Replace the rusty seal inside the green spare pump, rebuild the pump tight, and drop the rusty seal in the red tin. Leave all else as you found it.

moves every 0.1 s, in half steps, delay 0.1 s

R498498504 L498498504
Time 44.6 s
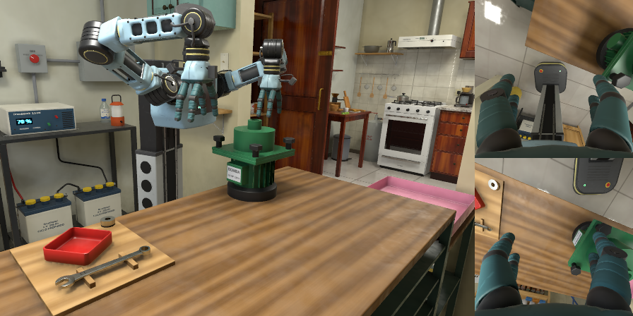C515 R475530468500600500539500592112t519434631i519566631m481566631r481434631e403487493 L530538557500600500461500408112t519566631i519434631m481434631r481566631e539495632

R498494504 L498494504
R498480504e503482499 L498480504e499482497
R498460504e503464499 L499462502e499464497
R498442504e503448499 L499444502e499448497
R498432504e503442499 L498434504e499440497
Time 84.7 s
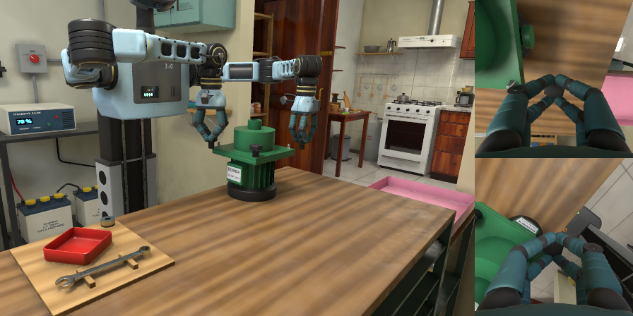C515 R481551484500600500401500512000t520497629i519508631m481505630r481491630e419491441 L554555512500600500567500575000t519509629i519494631m481493630r481507631e531502584

R458636426e451558470 L585612593t499484492i501529481m501524486r501473483
R459636433e457556477 L578614589i501530480m501525485r501472482
R465630440 L570612580i501530480m501525485r501472482
R475610461 L547600555i501530480m501524485r501472482
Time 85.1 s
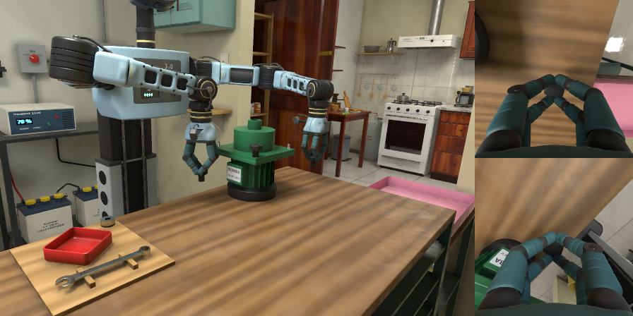C515 R475572473500600500401500511000t520497629i519508631m481505630r481491630e411500436 L568573526500600500567501575000t520508629i519494631m481493630r481507631e531507593

R486584478 L526582530
R492552491 L508552512
hold
Lt498486493i501527483m501521488r501475485
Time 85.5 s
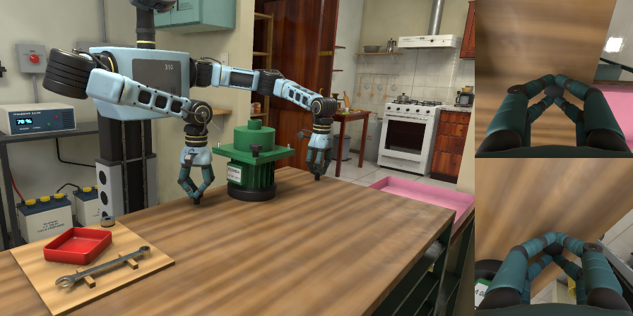C515 R473586469500600500401500511000t520497629i519508631m481505630r481491630e409506435 L573586532500600500567500575000t520508629i519494631m481493630r481507631e530513594

Lt498490495i501522487m501516491r501480488
Li501522487m501516491r501480488
R498500501 Li501523486m501516491r501480488
Rt499516491i500471482m500475483 Lt499492497i501518491m501513494r501484492
Rt499508494i500480488m500483489r500519489 Lt500497499i500506497m500504498r500494498
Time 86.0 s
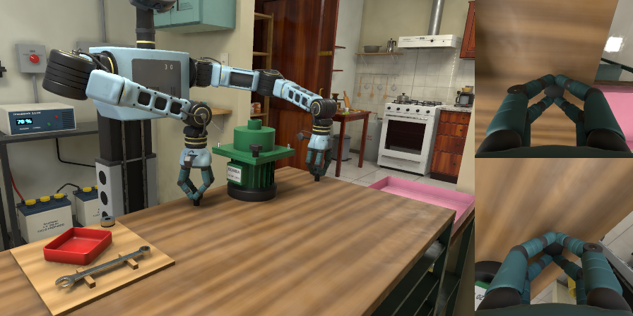C515 R473586469500600500401500511000t520497629i519508631m481505630r481491630e409507435 L573586532500600500567500575000t519509629i519494631m481493630r481507630e530513594

Rt499493500i500498497m500502498r500502498 L498500501t500501500i500499500m500499500r500501500
R498502501t499483502i500512500m500515501r500489501 L498502501t500503500i500497500m500497500r500503500
Rt499482502i500515501m500518501r500487501 Lt500505500i500496500m500495500r500505500
R497504500t499483502i500517502m500519502r500485502 L497504500t499514501i500484500m500487501r500514500
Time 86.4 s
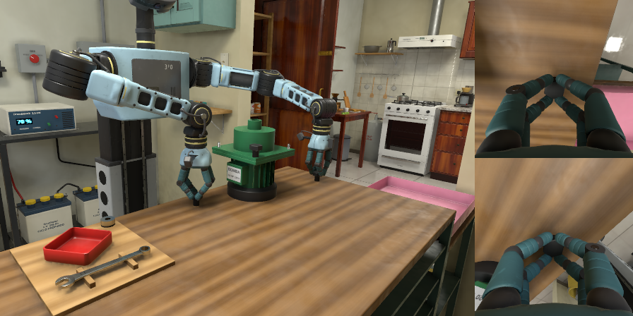C515 R473586469500600500401500511009t520487630i519512630m481511629r481487630e409507435 L573586532500600500567500575004t520511630i519491631m481491630r481510631e530513594

R497504500t499493501i500510501m500511501r500492501 L497506500t499515501i500483499m500485501r500516500
R497504500t499499500i500503500m500503500r500498500 L497506500t499509501i500484499m500490501r500514499
R497504500i500499500m500499500 L497504500t500501500i500495499m500496500r500505499
R497504500t500502500m500498500 Lt500497500i500501500r500499500
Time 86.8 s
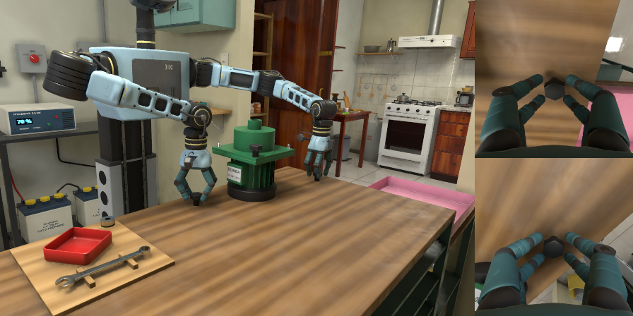C515 R473587469500600500401500511032t519476631i519524631m481524631r481477631e409507435 L573587532500600500567500575033t519525631i519475631m481478631r481524631e530514594

R498500501 L498498501
R498476501 L498476501
R500446500500506500500 L496450501500506500500
R508418501500536500500 L483422499500532500500i500501500
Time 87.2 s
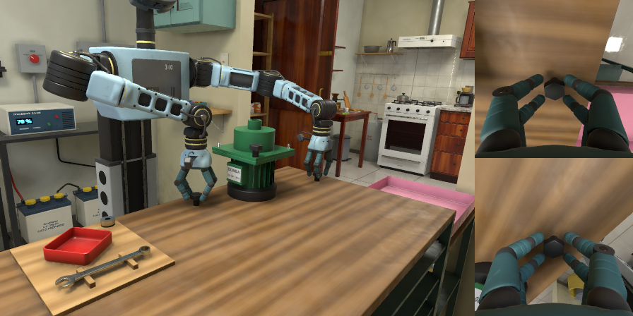C515 R473586469500600500401500512029t519478631i519522631m481523631r481478631e409507435 L573586532500600500567500575028t519522631i519477631m481478631r481523631e530514594

R517404501500572500500e504458502 L466408497500566500500
R528408502500610500500e516462507 L451414495500602500500
R537418503500634500500e525466511 L442428494500626500500
R541432502501646502500e530472514 L437444493502640499500
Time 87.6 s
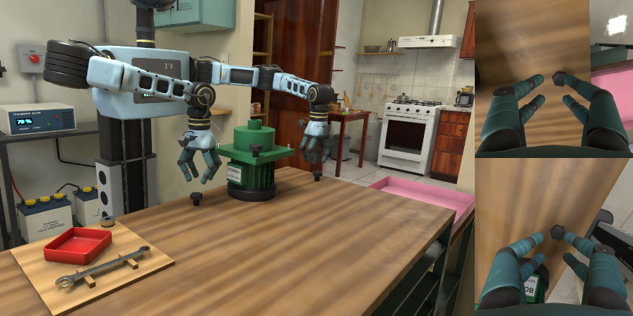C515 R476572469500600500412500548028t519478631i519522631m481522631r481478631e409502435 L568573531500600499588500547028t519522631i519478631m481478631r481522631e530509597

R544436502500652500500e535474517 L435450492502646499500
R544438502500654500500e534470518 L433452492503648500500
R542438503500656500500e537468521 L433450492501650502500
R541438502500656500500e535466523 L433452492501650502500
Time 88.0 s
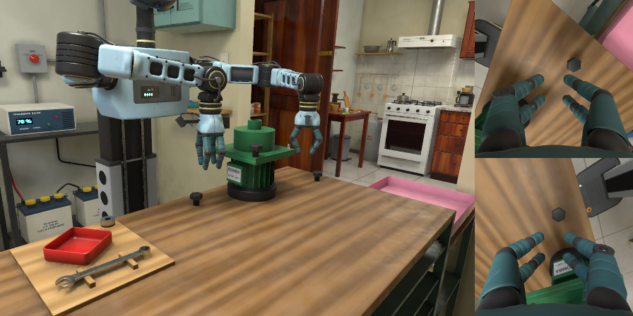C515 R484562469500600500475500597028t519478631i519522631m481522631r481478631e414497437 L558565530501600500596499471028t519522631i519478631m481478631r481522631e530506601

R541438502500656500500e534468524 L433450492500650500500
R542438503500656500500e532466525 L433452492500650500500
R542438503500656500500 L433452492500650500500
R542438503499656498500 L433452492503650500500
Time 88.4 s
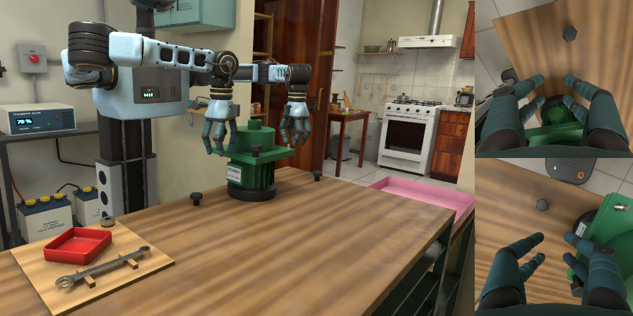C515 R490553470499600500555500583028t519478631i519522631m481522631r481478631e419492441 L548558528501600499545499411028t519522631i519478631m481478631r481522631e530504603

R543438501499656498500 L433452492503648500500
R543438501499656498500e534466534 L433452492503648500500
R541438502499656498500e531464537 L433452492500650500500
R541440502499656498500e532462541 L433452492500650500500
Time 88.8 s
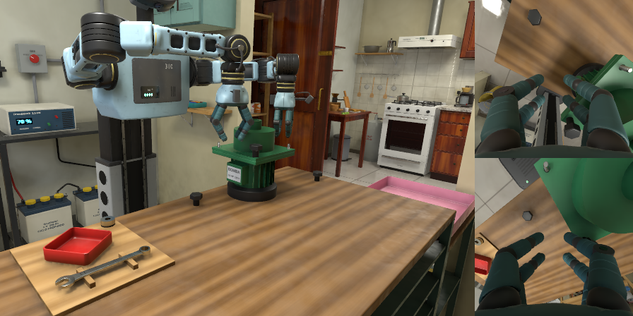C515 R498543470499600500599501515028t519478631i519522631m481522631r481478631e424487445 L538550527501600500467500406028t519522631i519478631m481478631r481522631e530502603

R542438503499656498500e532466544 L433452492501650502500
R542438503500656497500e536468546 L433452492501650502500
R541438502499656498500e534470550 L433452492501650502500
R541440502499656498500e537474553 L433452492500650500500
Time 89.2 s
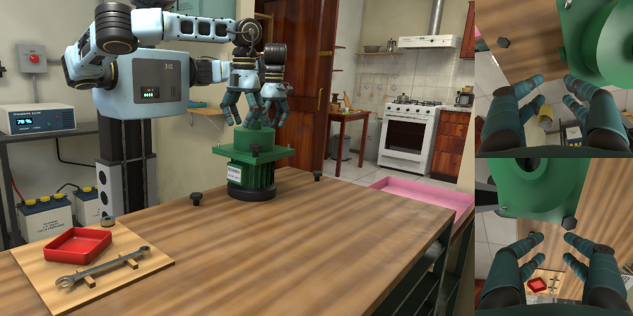C515 R505533470499600500577501436028t519478631i519522631m481522631r481478631e429481452 L528543526501600500409501459028t519522631i519478631m481478631r481522631e530500602

R541450502499654498500e538480554 L433452492500648500500
R538490502499644498500e536496546 L433454492500648500500
R534534503499628498500 L435464492501640502500
R523568502499592498500 L449496493503608500500
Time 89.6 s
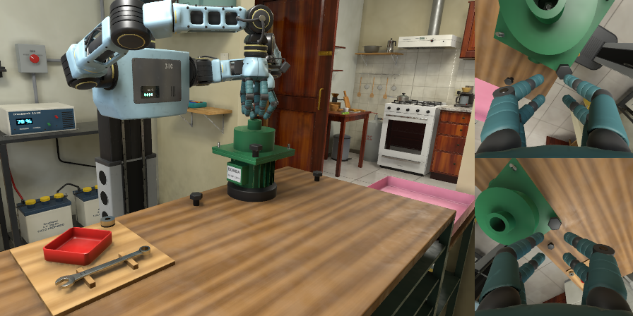C515 R511528471499600500506500400028t519478631i519522631m481522631r481478631e435478460 L518536524501600499407501537028t519522631i519478631m481478631r481522631e530497599

R511576501 L468526496501568502500
R503558500 L483534499500534500500
R498532501 L492524499
R496512501502502499500 L496508501500504500500
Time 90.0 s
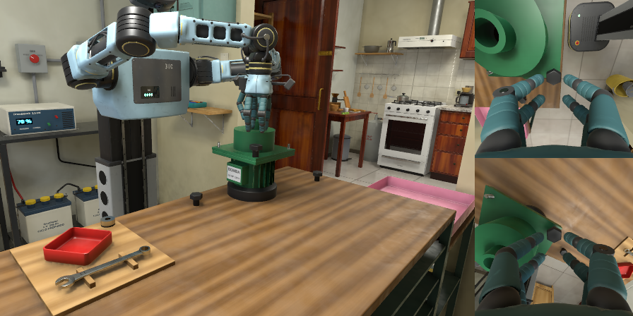C515 R514538471499600500475500403028t519478631i519522631m481522631r481478631e438482461 L513538524500600500428500570028t519522631i519478631m481478631r481522631e530498597

L496502501
hold
hold
hold
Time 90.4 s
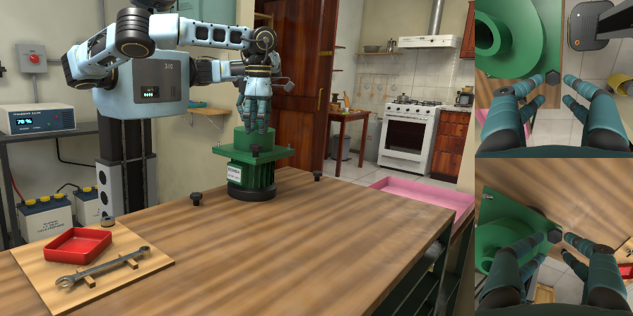C515 R514539471500600500475500403028t519478631i519522631m481522631r481478631e438482461 L513539524500600500429500570028t519522631i519478631m481478631r481522631e530499597

hold
R497520500t500503499i500497499m500497499r500503499 L499520498t500499500i500503499m500503499r500497499
R496540498499502498500t500510497i500486496m500487496r500513496 L500540497t500492498i500513496m500513496r500487496e501510504
R497558497t500504499i500495499m500496499r500504499 L500558497500502500500t500498500i500504499m500504499r500496499
R497562497t500510497i500485495m500486495r500515495 L499560498t500491497i500514495m500514495r500485495
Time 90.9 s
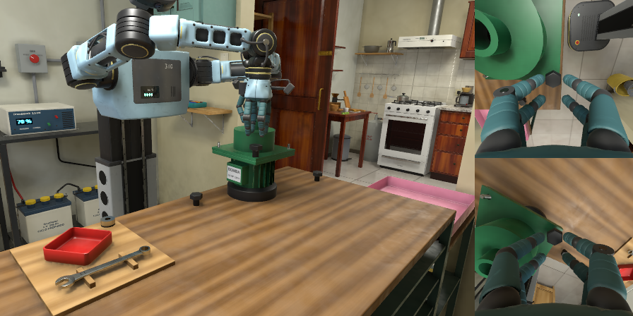C515 R514541471500600500475500403022t519481630i519519630m481519630r481481630e438483460 L513541524500600500429500570023t519520630i519481630m481481630r481519630e530500597

R497546500t500496502i500504502m500504502r500496502 L497544500t500498500i500502500m500502500r500498500
Ri500505502 Lt500502501i500495502m500495502r500505502
Rt500494502
Rr500495502 Li500493503m500493503r500509504
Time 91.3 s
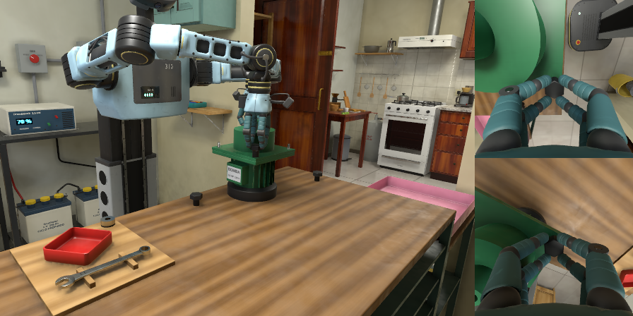C515 R514549471500600500474500403015t519483631i519514630m481515629r481485629e438487459 L513549523500600500429500571011t519515629i519488628m481488628r481512628e530502597

Rr500495502 Lr500504502
Rr500495502
Rt500505500i500496500m500496500r500502501 Lt500496500i500504500m500505500r500494499
R497500503500498500500r500504500 L500500500500498500500r500494499
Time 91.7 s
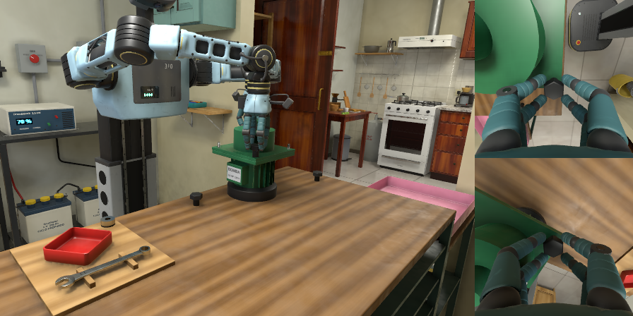C515 R514550470500600500474500403021t519481631i519518631m481519631r481482631e438487459 L513550523500600500429500571021t519519631i519481631m481481631r481520632e530502598

R498500501498494501500t500505500i500496500r500506500 L498500501500494500500i500505500m500505500r500494499
Rt500505500i500496500m500496500r500506500e505496509 L497500500500492500500t500496500i500504500m500505500r500495500
R497498500500488500500t500505500i500496500m500496500r500505500 L497500500500488500500t500496500i500504500m500505500r500496500
R497498500500464500500t500505500i500496500m500496500r500500499 L497498500500464500500i500505500m500505500r500496500
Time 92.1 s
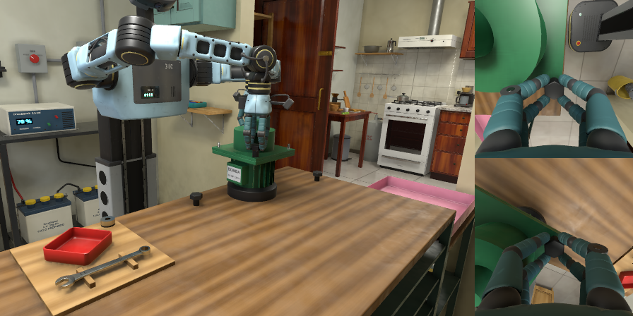C515 R514550471500600500476500403010t519487631i519514631m481515631r481487632e438487459 L513550524500600500427500569011t519514631i519487631m481487631r481513631e530502598

R496498498500430500500t500505500i500496500m500495500r500500499 L497498500500432500500t500496500m500503500r500495500
R496498498500394500500t500505500i500496500m500495500 L497498500500394500500t500496500i500505500m500500499r500495500
R497498500500366500500t500505500i500501500m500495500e500514497 L497500500500366500500t500501500i500505500m500500499r500495500
R497500500502348499500m500495500 L497500500500350500500i500505500r500494500
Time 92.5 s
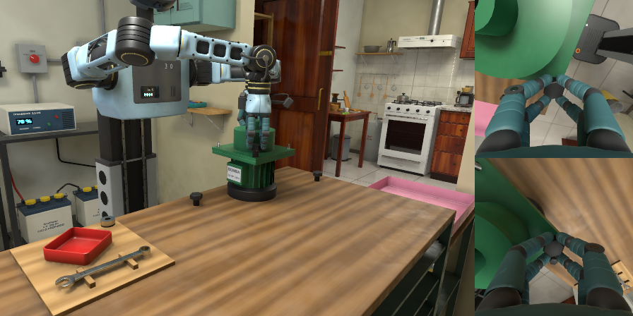C515 R514550471500600500514500401003t519492632i519511631m481511631r481487631e438487459 L513550524500600500407500538004t519511631i519490631m481488632r481510632e530502598

R497500500500340500500m500494499e502512499 L497500500500342500500t500496499i500506498m500506498r500494498e500492497
R497500500500336500500i500497499m500497498r500502499 L497500500500340500500t500487495i500517491m500518492r500483491
R498500501500336500500t499510495i500486494m500486493r500513495 L499500498500338500500t500480490i500528482m500528484r500472482
R498500501500336500500t499517490i500475487m500476486r500524488e504514499 L497500500500338500500t500480489i500531479m500530482r500469479
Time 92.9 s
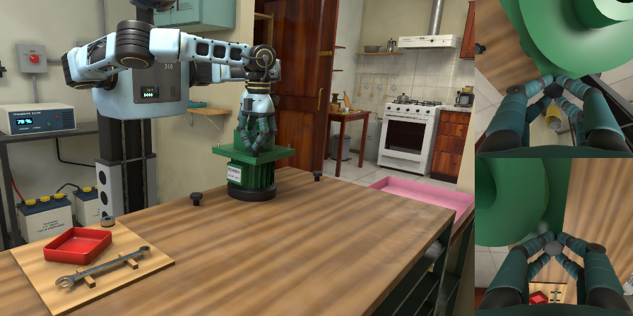C515 R514550471500600500584500445003t520493632i519512631m481510632r481487631e438489458 L513550524500600500410500456001t519509630i519492631m481490631r481508631e530501598

R497500500500336500500t499522486i500469481m500469480r500530482 L497498500500336500500
R497498500500336500500t499520488i500471482 L497498500500336500500i500529481r500471481
R497498500500334500500m500473482e502510499 L496498498500336500500t499483491e500492497
R497498500500336500500r500527483 L497498497500338500500
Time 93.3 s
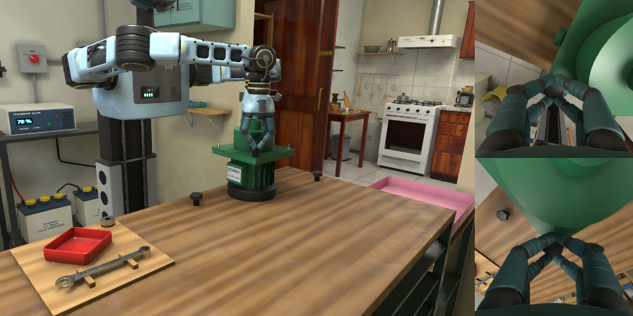C515 R514550471500600500596500530000t520497630i519509630m481505630r481490630e438491457 L513550524500600500476500403000t520507629i519493630m481492630r481507630e530501598

R497498500500336500500 L497498497500338500500
R497498500500336500500e504508502 L499498498500338500500
R497498500500336500500 L497498500500338500500
R497498500500334500500 L497498500500338500500e499492496
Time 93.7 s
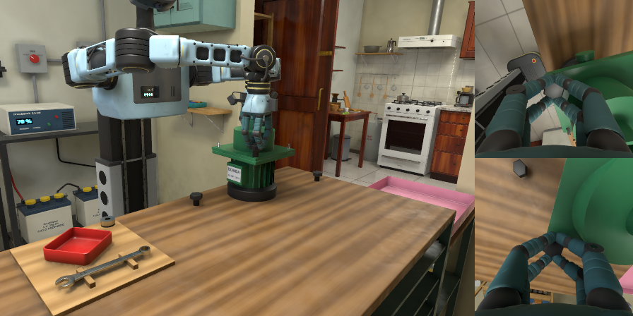C515 R514550471500600500538500593000t520497630i519509630m481505629r481490630e438493457 L513550524500600500559500419000t520507629i519493631m481492630r481506630e530500598

R499498498500336500500 L497498500500338500500
R499496498498336501500 L497498500500336500500
R499498498499336498500e501504502 L497498500500336500500
R499498498499336498500 L497498500500338500500
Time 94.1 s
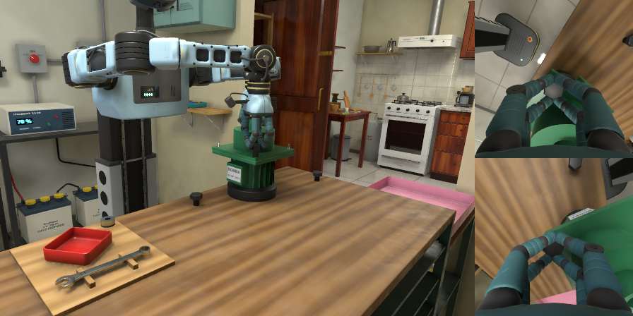C515 R514550471500600500453500588000t520497630i519509630m481505629r481490630e438494456 L513550524500600500600500493000t520507629i519493630m481492630r481506630e530499598

R499498498499338498500 L497498500500340500500e499488498
R499496498500352500500 L497498500500354500500
R499496498500374500500 L497498500500376500500
R499498498499414498500 L497498500500416500500
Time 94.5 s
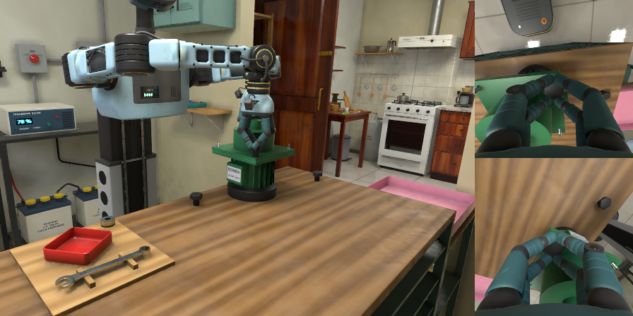C515 R514550471500600501403500523000t520498630i519509630m481505629r481491630e438495456 L513550524500600500572500569000t520507629i519493630m481492630r481506630e530498598

hold
hold
L497498500500494500500
hold
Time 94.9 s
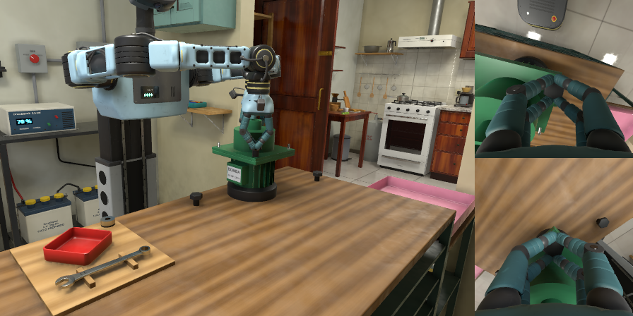C515 R514550471500600500400500495000t520498630i519509630m481505629r481491630e438496456 L513550524500600500551500586000t520507629i519493630m481492630r481506630e530498598

hold
R500488500t499517490i500472483m500475483r500526484 L497488500t499487493i501522487m501521488r501478487
R500478500500506500500t499510494i500480489m500483490r500519490 L497480500500504500500t500495498i500508497m500507497r500492497
R500474500500532500500t499495499i500496497m500500498r500503498 L496474498500530500500t500501500i500499500m500499500r500501500
R499470498499566498500t499485501i500508500m500512501r500492501e504480507 L497470500499564498500t500503500i500497500m500497500r500503500
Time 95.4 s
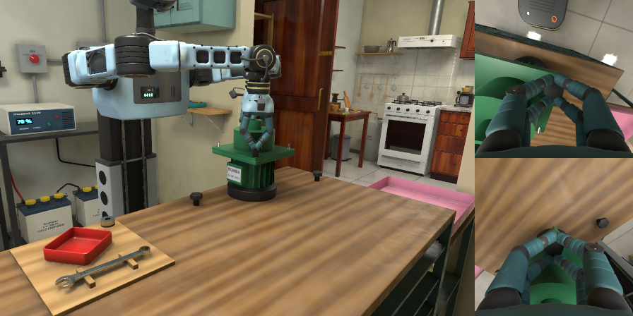C515 R514550471500600500400500495000t521498629i519509630m481505630r481491630e438496456 L513549524500600500551500586000t520508630i519493631m481492630r481507631e530498598

R497470500499606498500t499483502i500510501m500513501r500489502e504480507 L497474500499604498500t500505500i500496499m500495500r500505499
R496486501499634498500t499487502m500513501e502484506 L496488501502634499500t499509501i500490500m500491501r500511500
R497498500500650500500m500507501r500494501e502490506 L497498500502650499500t499508501m500492501
R499500498500658500500t499499500 L499500498502658499500t499506501
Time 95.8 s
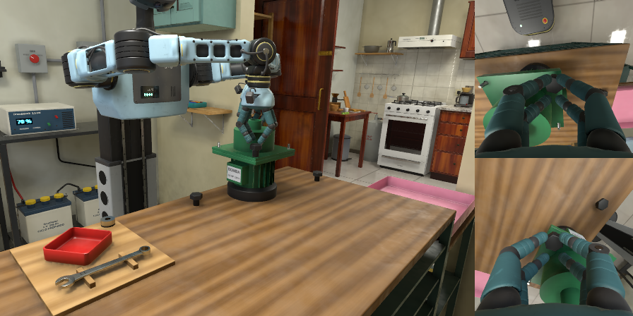C515 R514546471500600500408500539019t519482631i519517631m481517631r481483631e438493457 L513546524500600500583500556008t520512630i519488631m481488630r481512631e530497598

R497498500500660500500i500501500 L499500498500660500500m500496500
R496498501500662500500 L497498500500662500500m500498500
R496498501500662500500e500490506 L496498501500662500500t500501500i500499500r500501500
R496498501502662499500m500499500 L496498501500662500500
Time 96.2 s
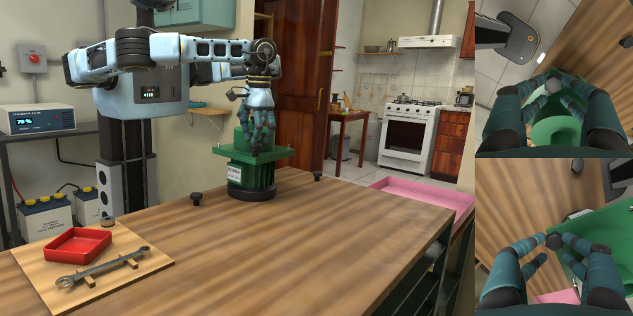C515 R514546470500600500468500595023t519481631i519519631m481520631r481481631e438492457 L514546523500600500597500475020t519518631i519482631m481482631r481518631e530498598

R497498500502662499500 L497498500500662497500e500500497
R494498500500662500500 L497498500499662498500
R494500500500662500500e501492504 L497498500499662498500
R494500500500662500500 L497498500500662500500
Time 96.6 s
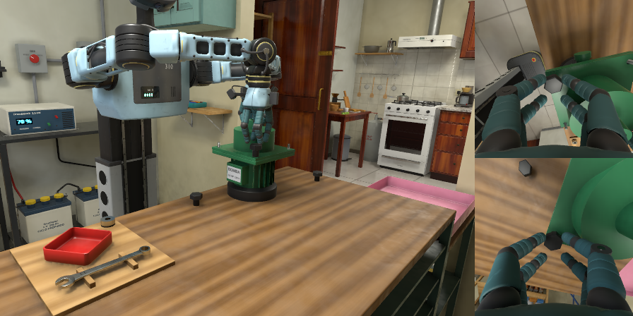C515 R514546471500600500552500585023t519481631i519519631m481519631r481481631e438491457 L513546523500600500543500410022t519519631i519481631m481481631r481519631e530499597

R497498500500662500500 L497498500500662500500
R497498500502662499500e502488506 L497500500500662500500
R497498500502662499500 L497500500500664500500
R496498501500662500500 L497500500499664498500
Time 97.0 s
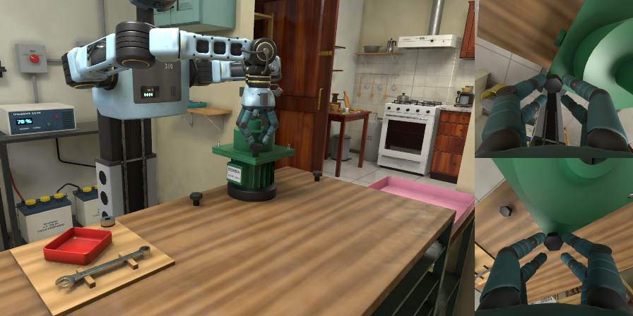C515 R514546471500600500599500515023t519481631i519519631m481519631r481481631e438489458 L513546523500600500458500409022t519519631i519481631m481481631r481519631e530500597

R496498501500662500500e501488507 L496498501499662498500
R496498501500662500500 L497498503499662498500
R496498501499662498500 L498498501502662499500e500502494
R496500501500662500500 L497498500502662499500
